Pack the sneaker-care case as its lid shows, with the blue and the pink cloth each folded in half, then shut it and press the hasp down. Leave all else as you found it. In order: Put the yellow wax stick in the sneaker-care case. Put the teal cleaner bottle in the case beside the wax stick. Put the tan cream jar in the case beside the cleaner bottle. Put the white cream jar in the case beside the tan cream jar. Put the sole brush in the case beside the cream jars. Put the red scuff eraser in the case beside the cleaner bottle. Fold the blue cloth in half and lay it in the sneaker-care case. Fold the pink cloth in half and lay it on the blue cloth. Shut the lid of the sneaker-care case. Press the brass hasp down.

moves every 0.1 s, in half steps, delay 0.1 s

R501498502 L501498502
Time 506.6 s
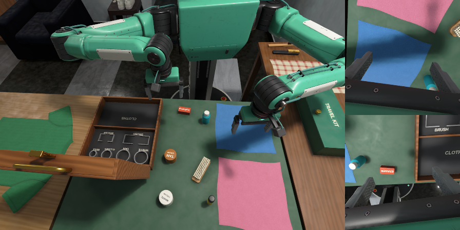C556 R483639369500600500400500498110e398598403 L561654336500600499400500498110e645613375

B500496500
B500485500
B500469501
B499455501
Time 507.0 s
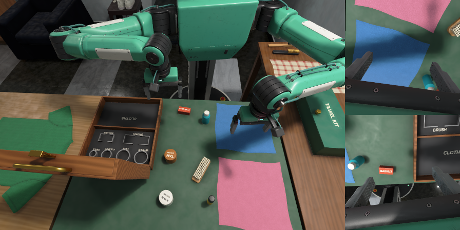C556 R480639369500600500400500498110e396598403 L559654336499600499400499498110e643613375

B499445501
B499439501
B500438502
B500442501
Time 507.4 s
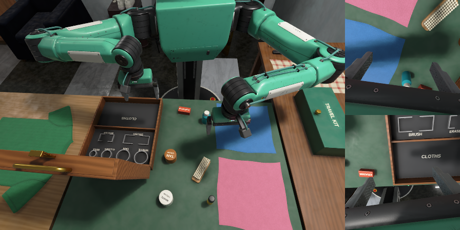C556 R456639369500600500400500497110e375598402 L535654336500600499400500497110e622613375

B499452501
B499463500
B500477501
hold
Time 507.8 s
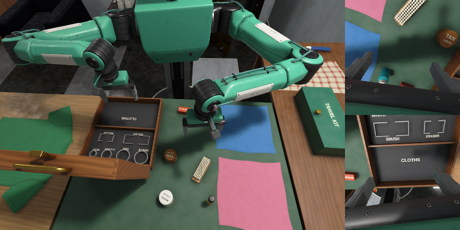C556 R437639368501600500400501497110e355598401 L516654336500600499400500497110e601613375

hold
hold
hold
hold
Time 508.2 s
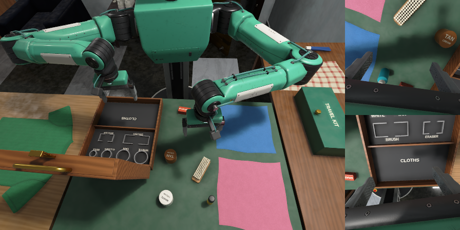C556 R438639368500600500400500497110e353598400 L517654335500600499400500497110e600613375

hold
hold
hold
R502484499485502501500
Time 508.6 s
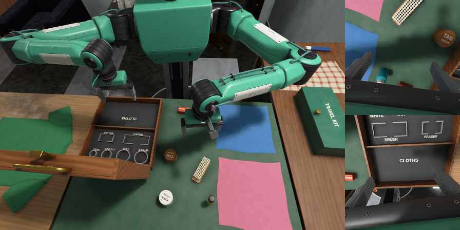C556 R437639368500600500400500497110e352598401 L516654335500600499400500497110e599613375

R501468494469504501500
R500448490448508502500
R499434485434510503500
R499426485425510503500
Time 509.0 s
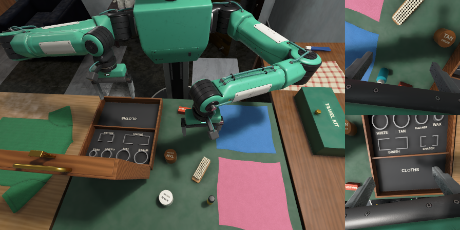C556 R437632366499597474400499501110e351596403 L516654335500600499400500497110e599613375

R501424486427508503500e490472522
R500436490440508502500
R501456494459506500500
R500478498480502499500
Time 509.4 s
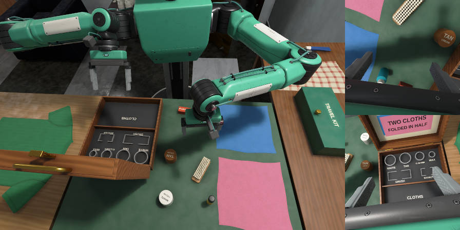C556 R437619363494575434400499508110e349591408 L516654336500600499400500497110e599613375

R502490500494500501500
hold
hold
hold
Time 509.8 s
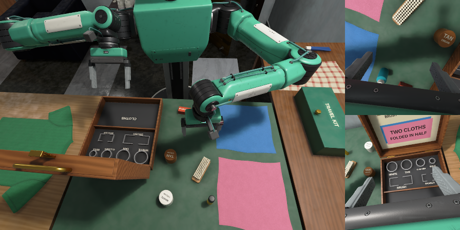C556 R437617363494571430400500509110e349590408 L516654335500600499400500497110e599613375

hold
hold
hold
R501498504
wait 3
R507480498502500500500 L505480503
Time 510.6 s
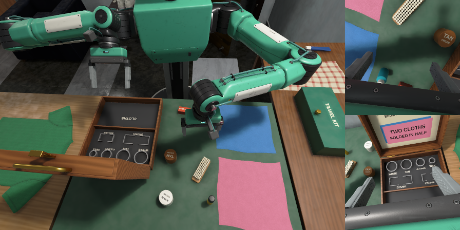C556 R437617363494571430400500509110e349590408 L516654335500600499400500497110e599613375

R517464488506500499491 L517464506
R549470460511502498500 L556468516
R578490432515502499492 L597486525
R598502417516500500500e592474409 L623498529
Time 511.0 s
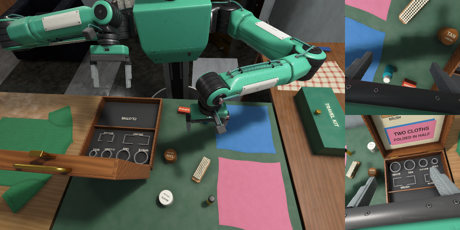C556 R442612358494575434400500509093e354586404 L523649338500600499400500497110e603611377

R604504412516500500492e599476415 L628498531
R599502415515500497500 L624496534
R597502414515500497492 L621498535e586506580
R595502414515500497500 L622498533e580504585
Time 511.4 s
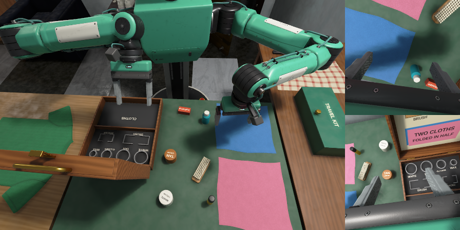C556 R463613339494583444400500510077e374581386 L549649344500600499400500497110e623613391

R597502412517500498492 L624498532502500500500e572502587
R597500412517500498500 L624498534
R595502412515500497492 L620502533
R595500412515502497500 L616514532500500498500
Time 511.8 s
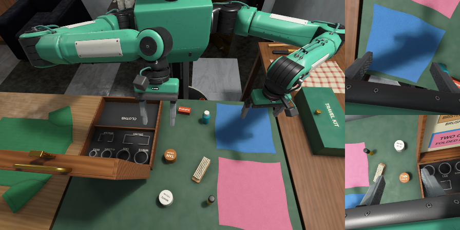C556 R483613320495589455400500510061e396581374 L575649350499600500400499497110e639614410

R595500414515502497492 L602530529
R595502412515500497500 L575532522
R593508413515500497495 L548526514
R582534423513500499500 L521514507
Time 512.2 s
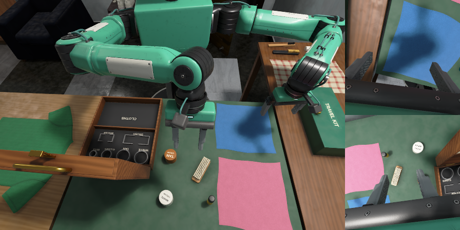C556 R504614302496594467401500511048e424583367 L594655355500600500400500497110e648617427

R567566436509500498500 L505504503
R546600454504500499500
R524618471
R514630483
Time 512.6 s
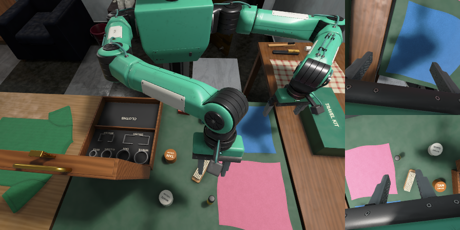C556 R516626290497596474401500511048e450591366 L596657356500600500400500497110e649617430

R513628487
R515626487500498498500
R513616487
R510592492
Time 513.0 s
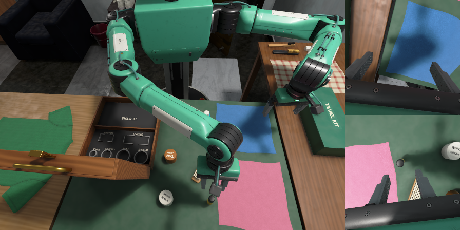C556 R520657286497597474401500510048e454606364 L596656356500600500400500497110e649617430

R505562495
R500526498
R498508501
hold
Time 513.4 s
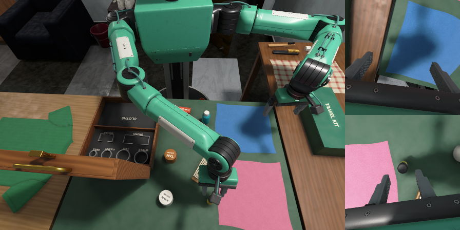C556 R522668284497597474401500511048e457614364 L596656356500600500400500497110e649617430

R497498503
hold
hold
R497496503 L497496503
R495494503 L495494503
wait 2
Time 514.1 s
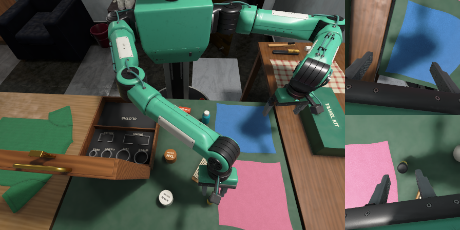C556 R521668284497597474401500510048e457614364 L596656356500600500400500497110e649617430

hold
R496516499
R495534495
R494552490
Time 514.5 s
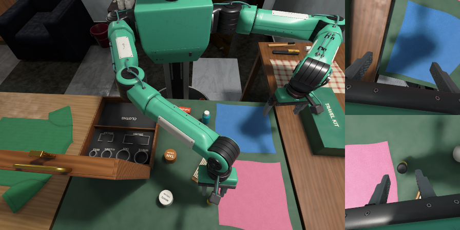C556 R521668284497597474401500510048e457614364 L595656356500600500400500497110e649617429

R497558489
R497552489
R496538493
R497520497
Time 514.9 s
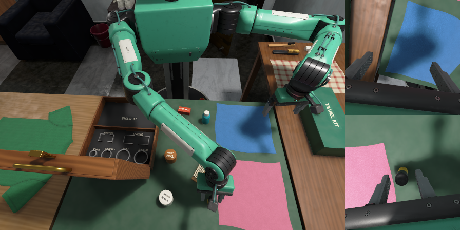C556 R521681281497597474401500511048e461621365 L595656356500600500400500497110e649617429

hold
hold
R497496505500500500469
hold
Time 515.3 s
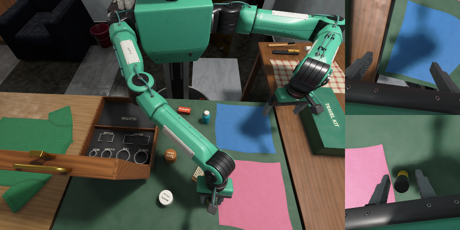C556 R521683280497597474401500511048e463622366 L595656356500600500400500497110e649617429

hold
hold
hold
R497498503500500500493
R497498503500500500504
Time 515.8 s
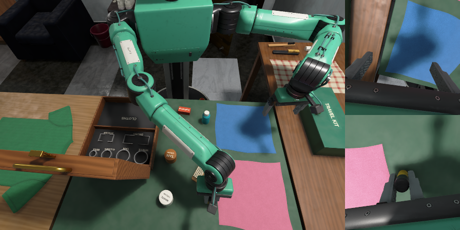C556 R521683280497597474401500511021e463622366 L595656356500600500400500497110e649617429

hold
hold
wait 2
R492474506
R486448509500502500500
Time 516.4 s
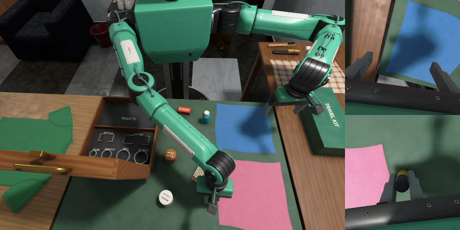C556 R521683280497597474401500511021e463622366 L595656356500600500400500497110e649617429

R470418515498504500500
R454408528500506500500
R427428548500510498500
R406464566500512498500
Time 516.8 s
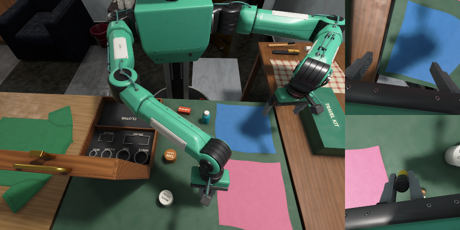C556 R514667284496596474401500514021e451614363 L595656356500600500400500497110e649617429

R391488577502514500500
R388496580502514500500 L498498501
R390500581502514500500
R388500582502514499500
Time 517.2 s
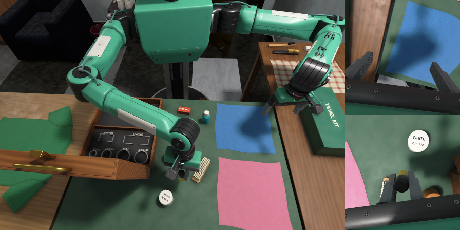C556 R493664300494596473403500523021e420608361 L595656356500600500400500497110e649617430

R384500579502514499500
R379500574502514500500
R375500565502516500500
R373500556502516500500
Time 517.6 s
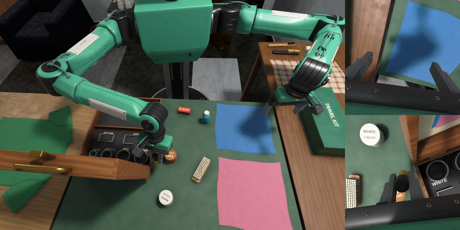C556 R469665315492596474405500532021e394606368 L595656356500600500400500497110e649617430

R367500546502516500500
R364500535502518500500
R362500524502518500500
R362500518500518500500
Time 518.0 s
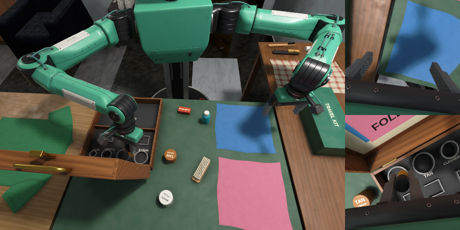C556 R442665324489597476410500544021e371607381 L595656356500600500400500497110e649617430

R361498514500518500500e425504572
R365500513500518500500e436502571
R371512516500516502500
R381526523500514502500
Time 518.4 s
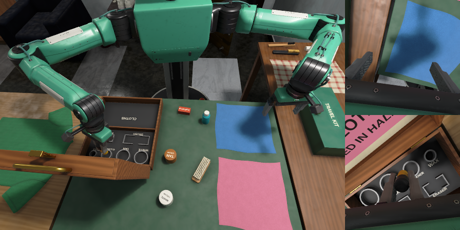C556 R414665327486597478416501555021e354608397 L595656356500600500400500497110e649617430

R410530522
R442530519500504500500
R472520512
hold
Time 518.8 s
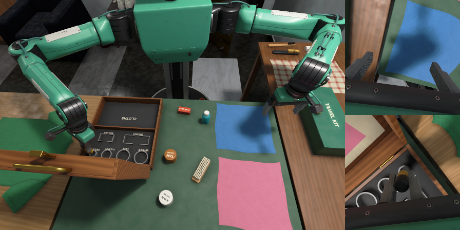C556 R398672331485597479419500559021e345612409 L595656356500600500400500497110e649617430

R500498502
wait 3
R502498500
hold
R502498500
